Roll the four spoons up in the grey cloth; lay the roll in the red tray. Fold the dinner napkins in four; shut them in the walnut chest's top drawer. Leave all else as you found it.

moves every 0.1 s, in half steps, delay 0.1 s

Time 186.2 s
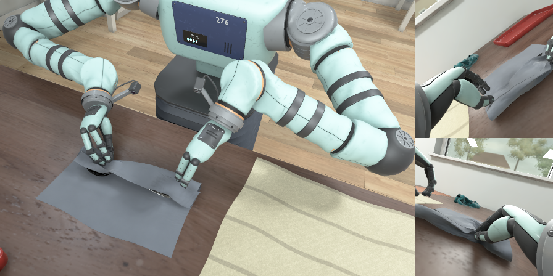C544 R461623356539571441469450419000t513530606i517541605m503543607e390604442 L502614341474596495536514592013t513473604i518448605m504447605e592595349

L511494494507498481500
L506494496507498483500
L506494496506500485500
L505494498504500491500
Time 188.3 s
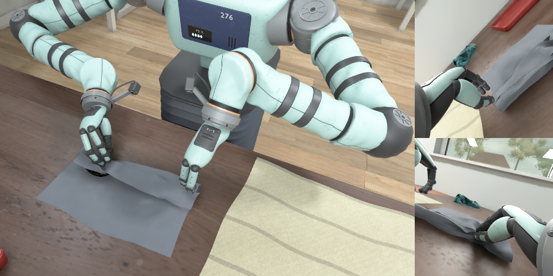C544 R461623355539571442469450419000t513530606i517541605m503543607e393602446 L505613338493600503535500593014t513474605i518447606m504447605e589587353

R491498473e505496483 L491496475 B486499500
R490500470e505496483 L490496472 B485499500
R490498472e505496483 L487498473 B484500500
R490498472e507498483 L490498472 B484500500
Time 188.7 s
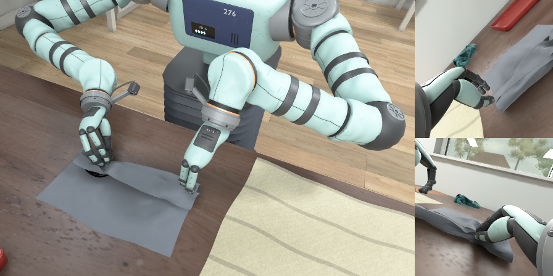C544 R461623355539571442469450419000t513530606i517541605m503543607e395600449 L505613338493600503535500594014t513474605i518447606m504447605e589589359

R490498470500502500500e507496483 L490496470 B484500500
R488500470e507496481 L488496470 B484500500
R488500470 L488498470 B483500500
R488498470 L488498470 B483500500
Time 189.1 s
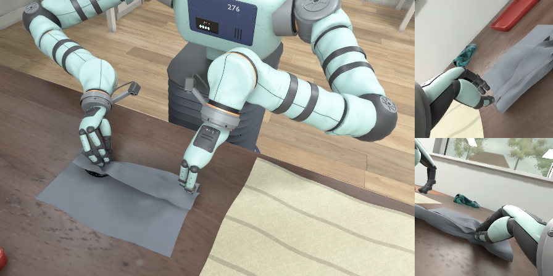C544 R461623355539571441469450419000t513530606i517541605m503543607e399599452 L505613338493600503535500594014t513474605i518447606m504447605e588589365

R488498470 L490496470 B484500501
R488498470 L490496470 B484500501
R488498470 L490498472500502500500 B484500500
R490498472 L489496474 B485500500
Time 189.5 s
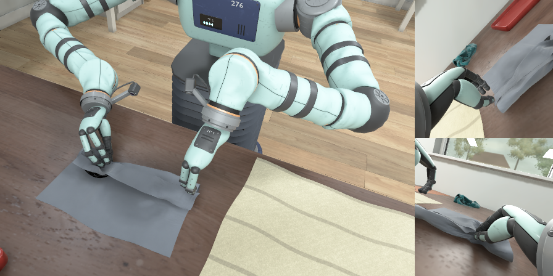C544 R461623354539571441469450419000t513530606i517541605m503543607e403598456 L505613338494600503535500594014t513474605i518447606m504447605e587590371

R491498475 L489496474 B485499500
R491500475 L491498475 B486499500
R490498477e507492481 L492498477 B487500500
R492498477e507492481 L492498477 B487500500
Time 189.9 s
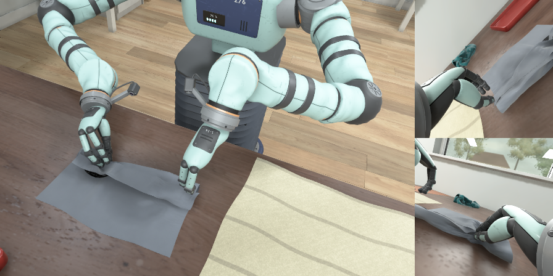C544 R460623355539571441469450419000t513530606i517541605m503543607e406598459 L505613338494600503536499593014t513474605i518447606m504447605e586590377

R494500478e507496483 L493498480 B488500500
R495498481 L494496483 B490500500
R494498483 L494496483 B491500500
R493498484 L493498484 B492500500
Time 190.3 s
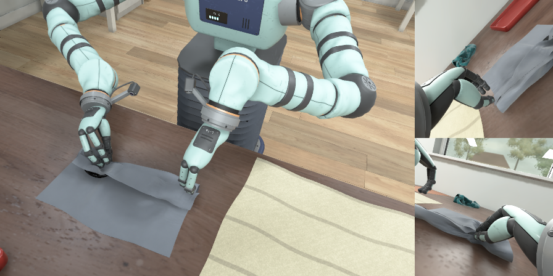C544 R460623354539571441469450419000t513530606i517541605m503543607e409596460 L505613337494600503536500593014t513474605i518447606m504447605e584589382

R496498488 L496498490 B493500500
R497498490 L497496492 B494500500
R499500493 L499496493 B495500500
R500500496 L500496496 B496500500
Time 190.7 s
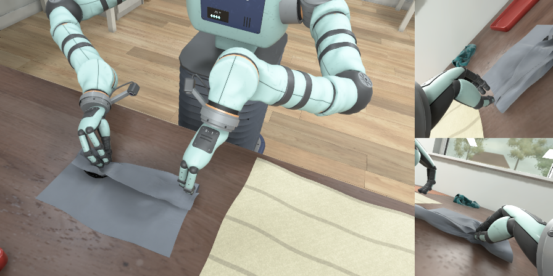C544 R460623354539571441469450419000t513530606i517541605m503543607e411595461 L505613338494600503536500593014t513474605i518447606m504447605e583589384

R499498497 L499498497
hold
hold
hold
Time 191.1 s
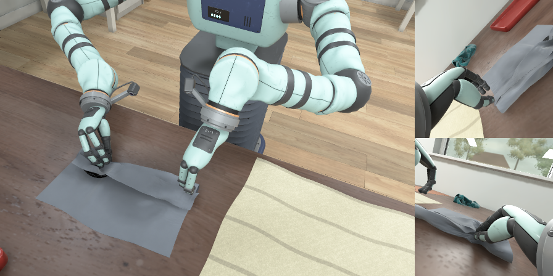C544 R460623354539571441469450419000t513530606i517541605m503543607e412595462 L505613337493600503536500593014t513474605i518447606m504447605e583589385

hold
R500496504502500501500
R502494505504502501500
R503490508507502503500
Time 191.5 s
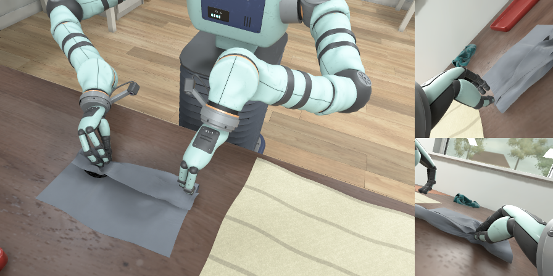C544 R460623355539572442469451419000t513530606i517541605m503543607e412595462 L505613337493600503536500593014t513474605i518447606m504447605e583589385

R506488511511502504500
R507488514515504506500
R506488517517506507500
R506488517517506507500
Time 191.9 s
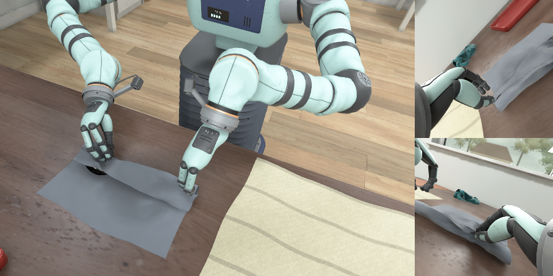C544 R461621357534578448468457415000t513530606i517541605m503541606e411589460 L505613337494600503536500593014t513474605i518447606m504447605e583589385

R504490517517504507500
R505494515519504507500
R505494515518504509500
R505496515515504510500
